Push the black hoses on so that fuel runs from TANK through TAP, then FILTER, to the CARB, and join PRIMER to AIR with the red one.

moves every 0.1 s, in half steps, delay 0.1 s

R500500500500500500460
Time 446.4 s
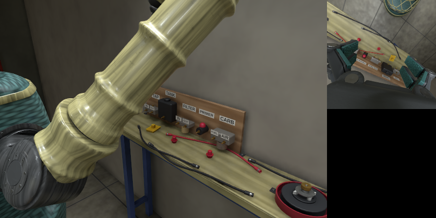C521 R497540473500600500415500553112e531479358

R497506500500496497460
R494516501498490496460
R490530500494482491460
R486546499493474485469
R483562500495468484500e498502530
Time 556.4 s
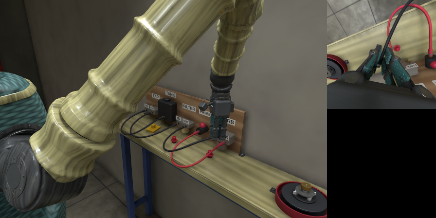C521 R549605452500600499484501599012e531479357

R477532565503464500500e522530555
R480546552503464500500e525536550
R484552535502464501500e525536540
R487552521500464500500e525536530
R489546512500466500500
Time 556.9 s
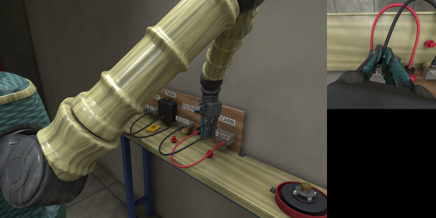C521 R544614466500600500454500589012e535486369

R490536507502468501500
R495526504502474501500
R496516502500484500500
R497506500501492498500
R497502500
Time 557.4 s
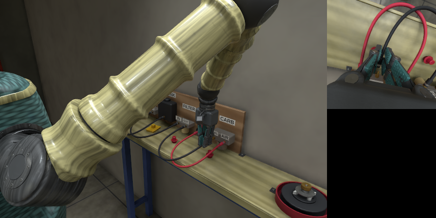C521 R542623468500600500432500574012e540492373

hold
hold
hold
hold
R503498510
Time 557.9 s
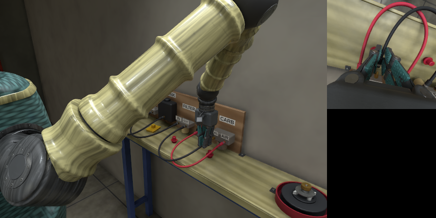C521 R542624468500600500432500573012e540492373

R507498518
R510498520
R513498517
R512498514e508512506
R513500512
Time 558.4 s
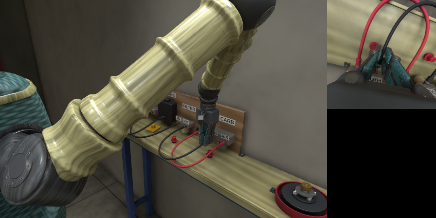C521 R544623472500600500432500573012e540493376

R513500512
R512500514
R517500517
R520500520502500497500
R522500521506500495500
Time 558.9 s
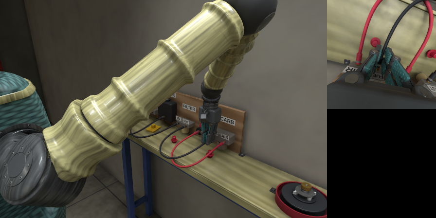C521 R547624474499600499432500573012e542496377

R524500525
R524500522
hold
R512498514
R507498508504500498500
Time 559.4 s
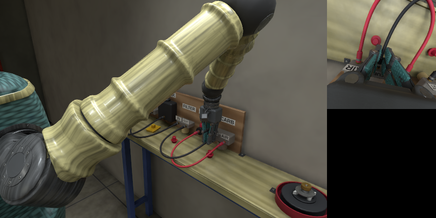C521 R548624475500600499432500573012e542496378

R502498504
R497498500501500498500
R496498499
hold
hold
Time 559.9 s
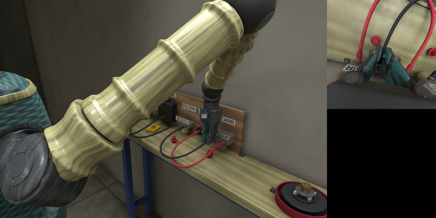C521 R548624475500600500432500573012e541495378

R496498499500500500514
hold
hold
hold
R498494499
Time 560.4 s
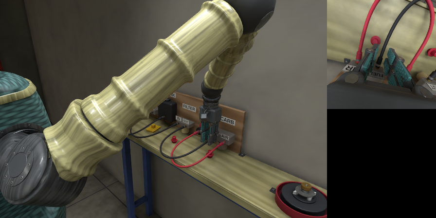C521 R547623475500600500432500573026e541495378

R495482496e502496484
R487466488
R475450477
R464436468500500500540
R455428460500500500540e479460440
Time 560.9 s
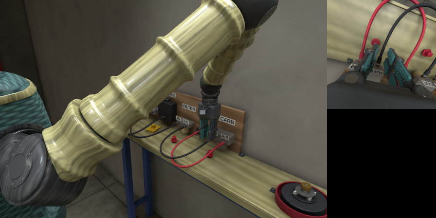C521 R545617472500600500432500573026e539491373

R453430456500500500540e479462437
R456436458500500500540e478466442
R462446465497500500540
R467456471497500500533
R475466480
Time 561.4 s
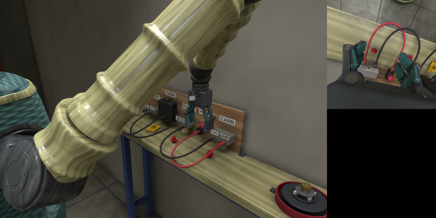C521 R533599461501600501432500573092e533481357

R483478485
R493488492
hold
hold
hold
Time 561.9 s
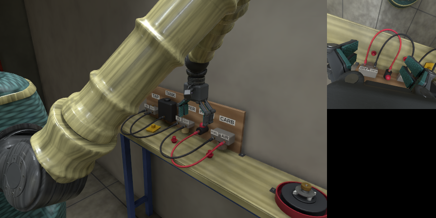C521 R529594458500600500432500573112e531478352

hold
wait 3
R497488498
R492474494
R480456483e492490467
R468442472
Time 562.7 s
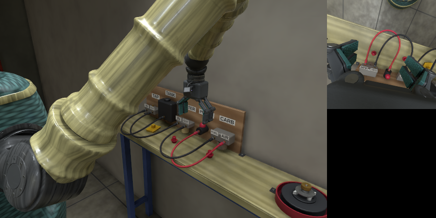C521 R528590457500600500432500573112e530477351

R458434462
R453430459e472480437
R453432459e476484438
R459438461e480488443
R465450467e498504452
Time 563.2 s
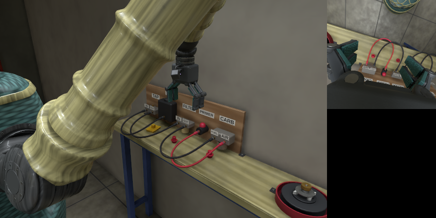C521 R517572446501600501432500573112e523472335

R470462476e517522460
R480474483e522524474
R488482489e517518483
hold
hold
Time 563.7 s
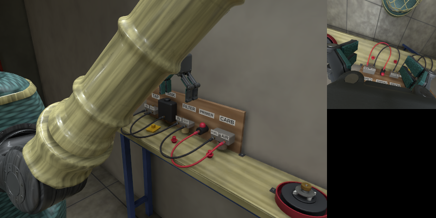C521 R511564441501600500432500573112e526475325

R499500502
hold
hold
hold
hold
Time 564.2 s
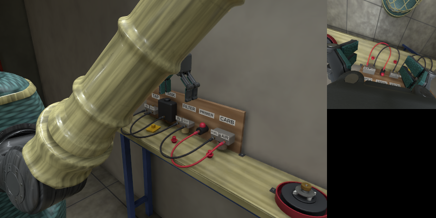C521 R511564441500600500432500573112e526476325

hold
hold
hold
hold
hold
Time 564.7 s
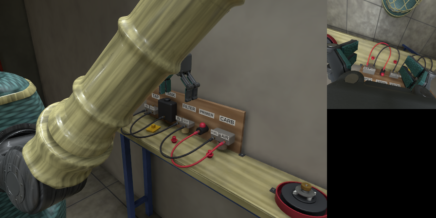C521 R511564441500600500432500573112e526476325

done
